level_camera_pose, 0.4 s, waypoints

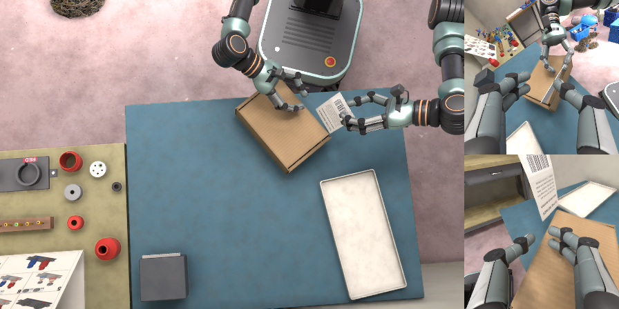R 178 1182 330, 79 47 -40, -44 -2 -90, 20, tips 0 -19 145, 12 18 147, -12 18 146. L 281 1079 271, -87 46 14, 36 44 82, 36, tips 0 27 146, 12 -26 147, -12 -26 147. Base. Camera 2161, 0 99 15, 100 0 0
R544796332579547460456498410020t500500500i500500500m500500500 L570770318413546514536544582036t500500500i500500500m500500500 B500500500

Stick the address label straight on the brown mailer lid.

R545802333579547461456498410020i500499501 Lt500500499
